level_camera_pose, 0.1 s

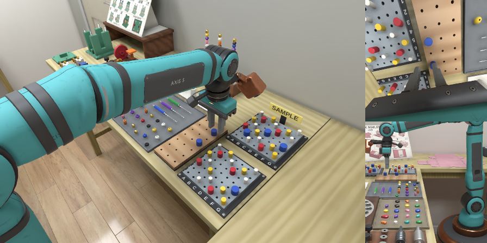R 80 510 570, 0 100 0, -66 1 75, 30. Camera 565, -4 65 76, 100 6 0
R520628392500600500434501575030

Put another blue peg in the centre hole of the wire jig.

R519631398500600500434500575030
